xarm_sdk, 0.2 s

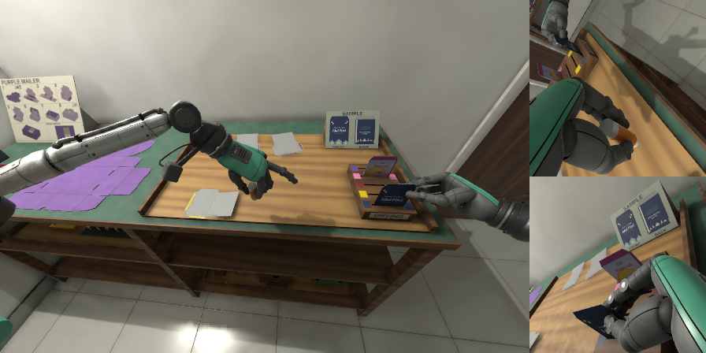R 577 -177 859, -10 97 -21, 99 11 2, 0, tips 14 34 122, 24 49 125, 6 49 125, -10 42 56, -22 41 51. L 475 173 869, 20 6 -98, -3 100 6, 12, tips 16 -32 124, 21 -59 127, 4 -58 126, -24 -139 101, -20 -37 55. Base. Head 18 29. Camera 190 28 1204, 69 27 -67, 30 -95 -7
right.set_servo_cartesian([577.0, -176.8, 858.8, 174.4, -77.9, 101.7])
right.set_gripper_position(3)
right.move_thumb(14.5, 33.6, 122.4)
right.move_index(23.8, 48.5, 125.1)
right.move_middle(5.9, 49.3, 124.5)
right.move_ring(-10.4, 42.5, 56.1)
right.move_little(-21.6, 41.4, 51.0)
left.set_servo_cartesian([475.5, 173.4, 869.0, 176.7, 11.9, -178.9])
left.set_gripper_position(105)
left.move_thumb(15.5, -31.5, 123.9)
left.move_index(21.1, -59.1, 126.9)
left.move_middle(4.0, -57.6, 125.7)
left.move_ring(-23.8, -139.4, 101.3)
left.move_little(-20.4, -37.3, 54.7)
base.move(0.0, 0.0, 0.0)
head.move(18.1, 29.3)

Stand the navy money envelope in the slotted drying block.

right.set_servo_cartesian([577.0, -176.8, 858.4, 174.5, -77.9, 101.6])
right.set_gripper_position(114)
right.move_thumb(13.5, 19.6, 120.4)
right.move_index(23.6, 47.5, 124.8)
right.move_middle(5.8, 48.1, 124.0)
right.move_ring(-10.6, 42.7, 55.9)
right.move_little(-21.5, 41.3, 50.9)
left.set_servo_cartesian([475.6, 173.3, 869.1, 176.7, 11.9, -178.9])
left.set_gripper_position(0)
left.move_thumb(16.5, -42.9, 120.7)
left.move_index(20.6, -50.7, 123.9)
left.move_middle(4.1, -52.9, 123.3)
left.move_ring(-23.4, -139.5, 101.0)
left.move_little(-20.2, -36.7, 55.3)
base.move(0.0, -0.1, 0.0)
